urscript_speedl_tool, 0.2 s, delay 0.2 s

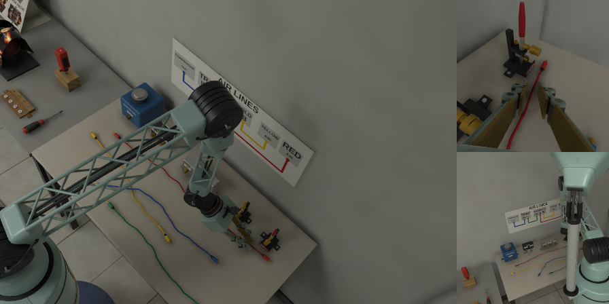R 301 1606 630, 66 71 -25, -36 0 -93, 26. Base. Camera 2455, 12 83 55, 99 -14 0

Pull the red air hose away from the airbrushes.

speedl(in_tool([0.000, 0.000, 0.000, 0.00, 0.00, 0.00]), a=5)
rq_move(253)
set_base([0.000, 0.000, 0.00])
